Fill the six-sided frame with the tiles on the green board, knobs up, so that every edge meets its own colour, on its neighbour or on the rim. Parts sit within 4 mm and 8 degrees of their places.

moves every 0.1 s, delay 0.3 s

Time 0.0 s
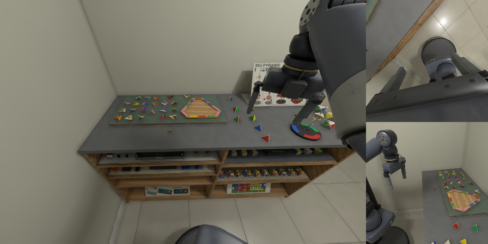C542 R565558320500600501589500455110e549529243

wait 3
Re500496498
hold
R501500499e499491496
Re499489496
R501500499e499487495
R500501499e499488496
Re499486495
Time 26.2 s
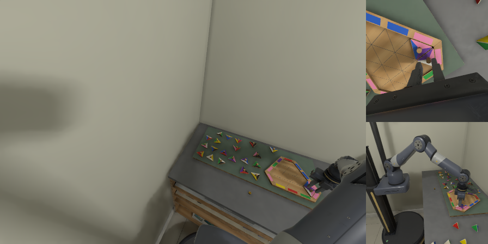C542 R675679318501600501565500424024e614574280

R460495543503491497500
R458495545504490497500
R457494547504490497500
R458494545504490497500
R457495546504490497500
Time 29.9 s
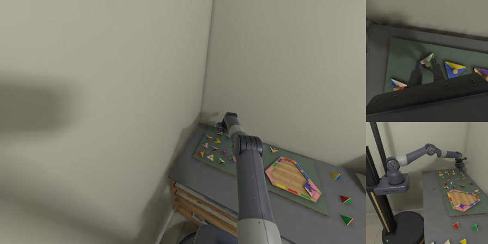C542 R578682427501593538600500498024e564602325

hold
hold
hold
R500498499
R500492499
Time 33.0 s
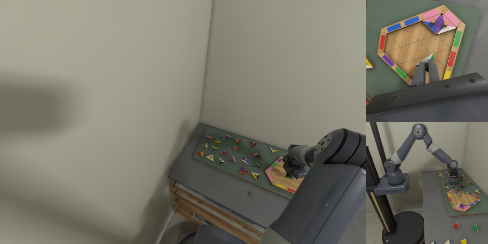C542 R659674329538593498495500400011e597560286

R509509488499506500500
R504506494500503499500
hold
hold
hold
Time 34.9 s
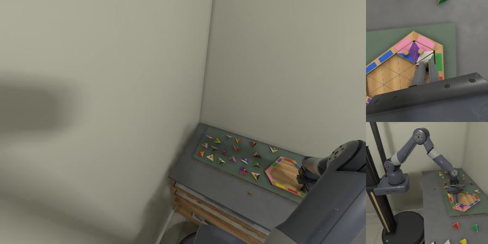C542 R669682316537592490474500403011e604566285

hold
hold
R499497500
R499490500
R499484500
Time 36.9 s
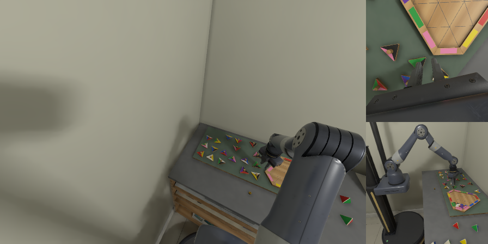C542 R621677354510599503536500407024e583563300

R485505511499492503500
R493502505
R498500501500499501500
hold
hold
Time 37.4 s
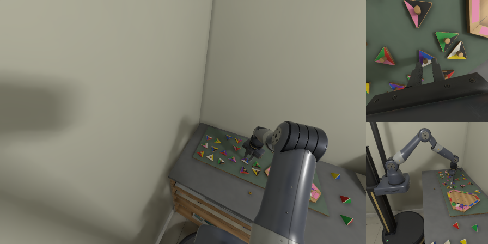C542 R606680365501600500554500416024e579568306

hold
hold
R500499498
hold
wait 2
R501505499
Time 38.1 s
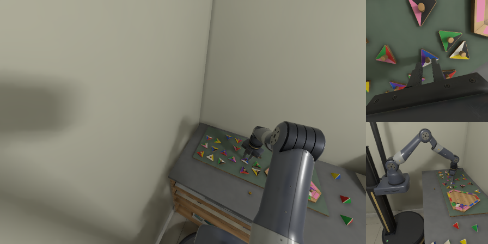C542 R606680365500600500555500417024e579568306

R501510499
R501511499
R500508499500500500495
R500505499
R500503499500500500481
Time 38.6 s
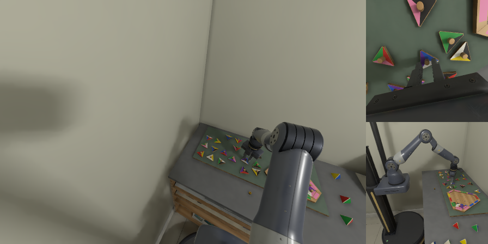C542 R606683365500600500555500417024e579570307

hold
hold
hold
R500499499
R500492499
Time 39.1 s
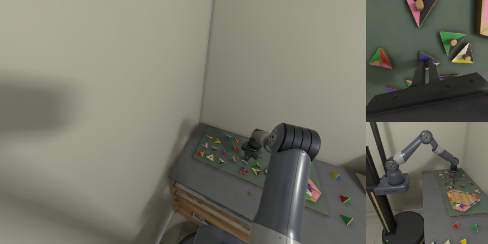C542 R606685365500600500555500417011e580571308

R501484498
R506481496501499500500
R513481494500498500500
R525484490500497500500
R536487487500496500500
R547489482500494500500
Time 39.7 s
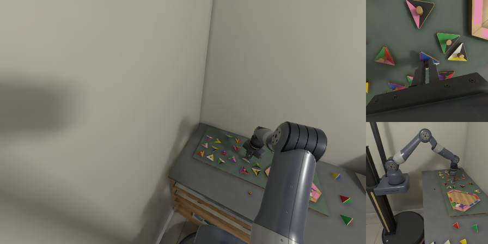C542 R609678364500600500556500417011e580567305

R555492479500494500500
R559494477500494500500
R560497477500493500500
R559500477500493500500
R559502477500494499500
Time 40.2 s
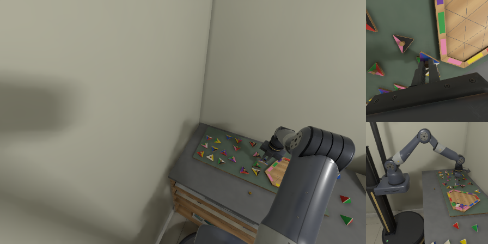C542 R632674356500600500563500423011e590568300

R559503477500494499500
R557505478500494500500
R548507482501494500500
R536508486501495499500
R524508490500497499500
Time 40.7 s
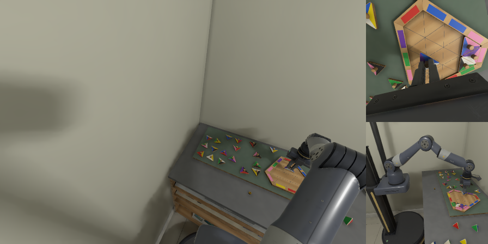C542 R667675343499600500573500432011e610581292

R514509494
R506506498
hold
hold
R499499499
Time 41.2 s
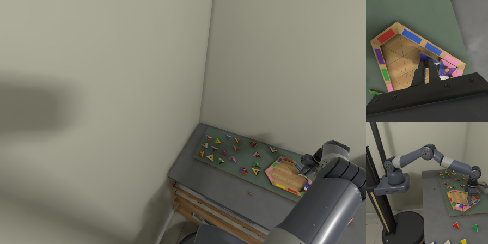C542 R679679338500600500577500436011e616591290

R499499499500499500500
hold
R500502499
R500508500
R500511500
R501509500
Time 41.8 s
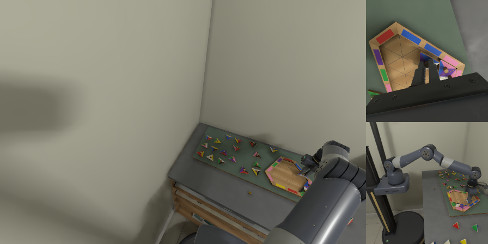C542 R679679338500600500577500436011e616591290

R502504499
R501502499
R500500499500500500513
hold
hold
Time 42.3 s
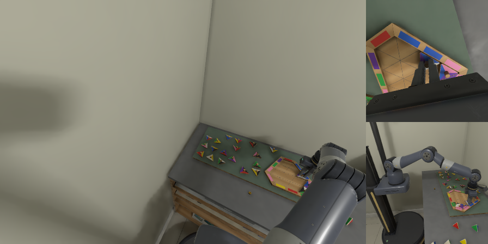C542 R680684338500600500577500436011e617595291

hold
R499495500
R500487500
R499484503501499499500
R497487508502498498500
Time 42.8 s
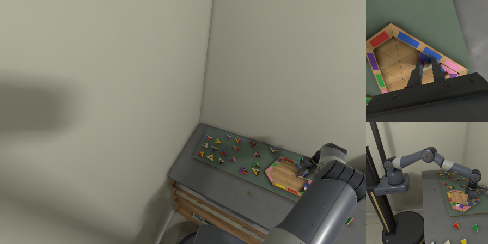C542 R680684338500600500577500436024e617595291

R493491518504497497500
R490493530506496496500
R487494542508495495500
R485495552509494493500
R482497558510493493500
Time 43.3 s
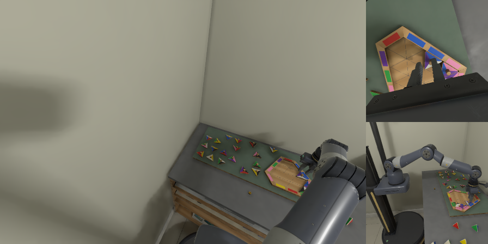C542 R679678344503600504579500439024e614591293

R481500560511492493500
R483503555511493494500
R486504546510494495500
R489505534508495496500
R493505522506496496500
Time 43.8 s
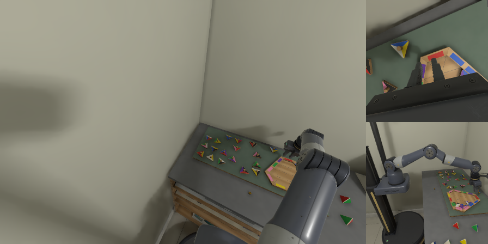C542 R671677371512597520586500448024e608594301

R496503512505498498500
R498501504
hold
R500499499
hold
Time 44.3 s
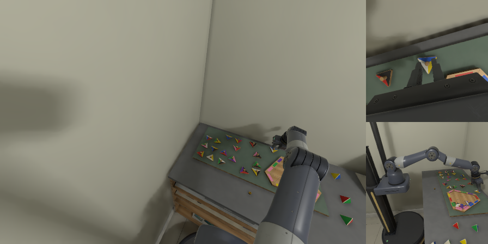C542 R666679388517592534590500455024e605599306

hold
R499504499
R499509499
R499511499
R500509499500500500495
R500505499
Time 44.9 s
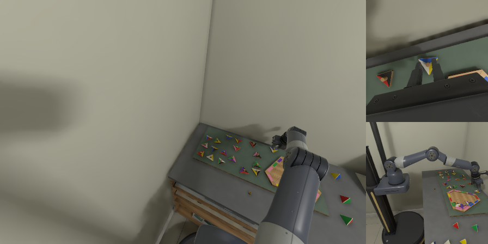C542 R666681388517592534590501455024e605600306

R500502499500500499481
hold
R499500499
hold
R499499499
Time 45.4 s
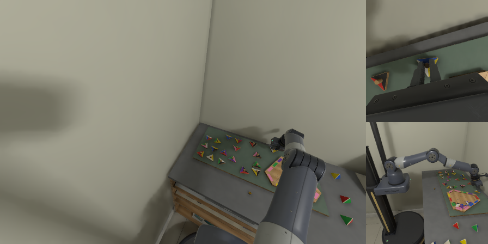C542 R666684388517592534590500455011e605602306

R499492499
R500485498
R501480494500505500500
R502482489500512500500
R503484481500521500500
R505487472500529500500
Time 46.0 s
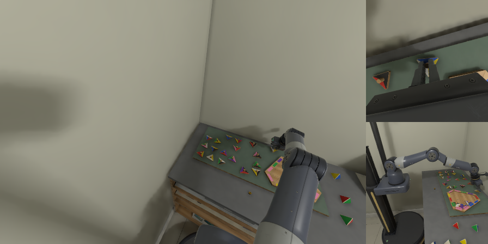C542 R666680387518592534589500455011e604598305

R507490462500536500500
R508492455499541500500
R509495452499543500500
R509497451499544500500
R509499451499544500500
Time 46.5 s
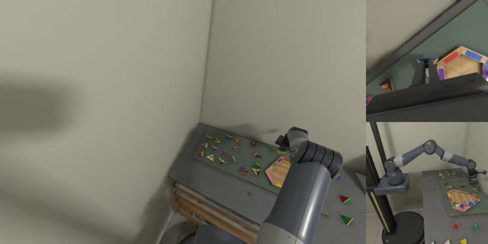C542 R668674375530592524562501422011e602585302

R508500452499544499500
R508503451499544500500
R507504453499542500500
R506505461499537500500
R504507470500530499500
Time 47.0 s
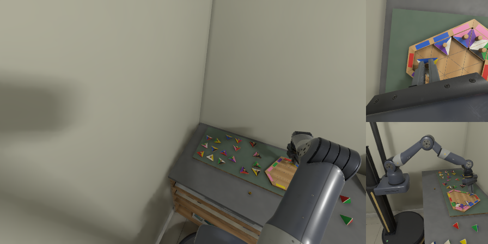C542 R673673347537592492478500403011e603578297

R503509479500521500500
R501509488500512500500
R500506494500506500500
hold
hold
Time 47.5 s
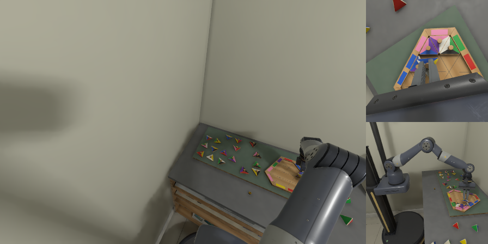C542 R676677331528593474431500428011e607582295

hold
hold
hold
R499499500
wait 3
R499505499
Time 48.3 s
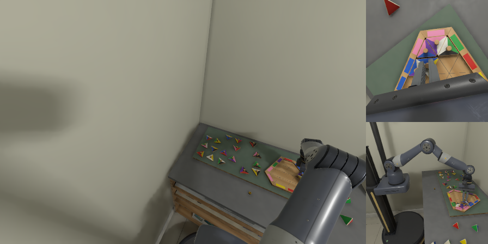C542 R676678330526593472427500431011e608583295

R500511499
R502511499
R503507499
R502503499
R500502499500500500513
hold
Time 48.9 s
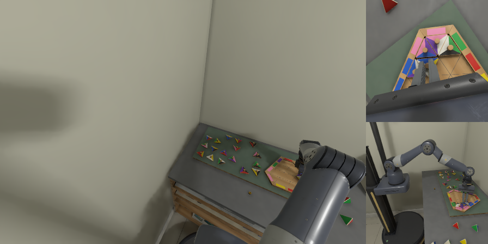C542 R676682330526592472427500431011e609585296

hold
hold
R500498499
R500491499
R499484500
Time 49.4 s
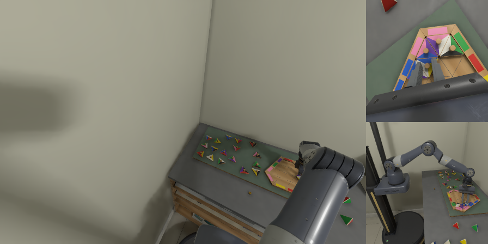C542 R677683330526592472427500431024e609586296

R494485503501500500500
R488490507502500501500
R478494514502501503500
R469495521503501504500
R459495528504500504500
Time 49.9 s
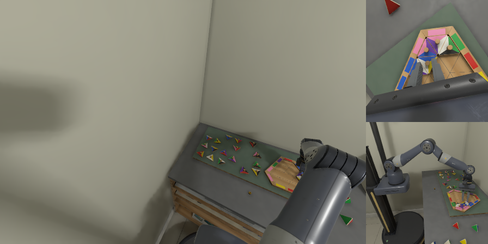C542 R675678332525593474427500431024e607582296

R452495532505500504500
R448495536506501505500
R448496536506501506500
R448495535506500506500
R448496535505500505500
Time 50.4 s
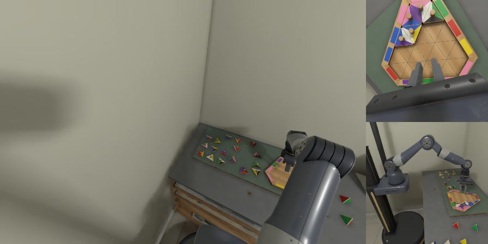C542 R652676348518597481427500432024e597577301

R448497536505501505500
R448498536506501505500
R449499536506501505500
R449501535506500506500
R448503536506500506500
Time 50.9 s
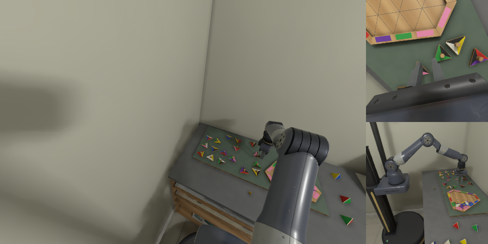C542 R627674366509599490426500433024e587575307

R449503535506501505500
R449504535506501505500
R449504536506500505500
R448504536506500505500
R450504534506501505500
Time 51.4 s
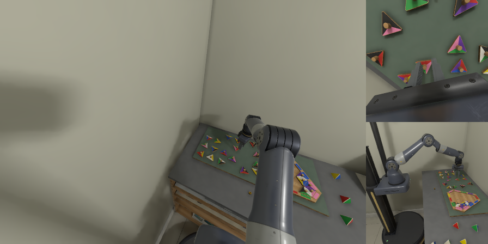C542 R599675386500600500425500433024e576578314

R457504530505501505500
R465504525505500504500
R476504517504500503500
R485504510503500503500
R493502504
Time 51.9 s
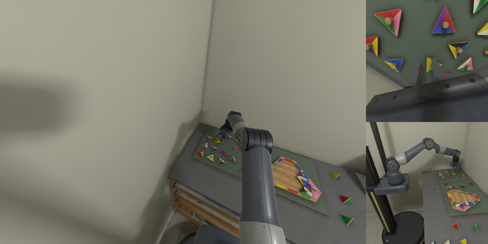C542 R573678404491599509425500434024e564588321

hold
hold
hold
hold
hold
R501499498
